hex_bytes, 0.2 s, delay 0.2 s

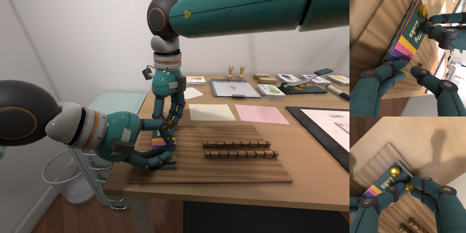R -15 241 326, 0 100 0, 60 0 80, 8, tips 0 -12 145, 12 13 146, -12 12 146. L -22 242 229, 65 65 40, 49 -76 43, 8, tips 0 13 145, 12 -12 147, -12 -12 147. Base. Head -1 35. Camera 285, 0 57 82, 100 0 0

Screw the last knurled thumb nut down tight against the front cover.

8178067FE7FB7FCDC2FFF8008008008007ED7FE800800800800800800800800800EA8800800800800800800800800800800800800800800
